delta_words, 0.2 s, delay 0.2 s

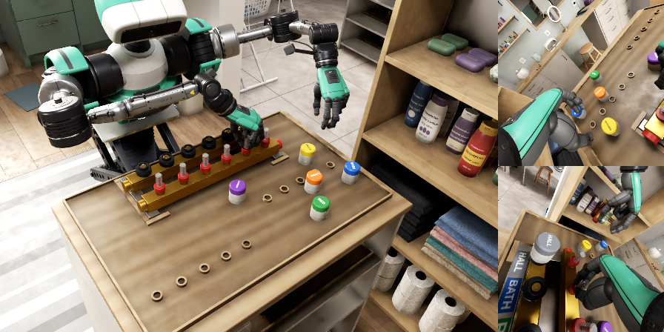R 38 751 952, 2 100 -1, 99 -2 17, 4, tips 15 38 122, 23 54 124, 4 59 124, -10 42 56, -22 41 51. L 244 683 992, 0 100 -1, -30 0 95, 47, tips 15 -16 124, 24 -78 125, 6 -78 125, -10 -40 66, -21 -39 59. Base. Camera 1707, 4 66 75, 100 -6 0

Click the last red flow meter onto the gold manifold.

R right 1 up 2 near 1 tipleft 1 close 4t504528487i498487495m502485493r499502499l501499501 L right 3 down 1 near 2 tipaway 0 open 1t500500500i500500500m500499500r500500500l500500500 B500500500
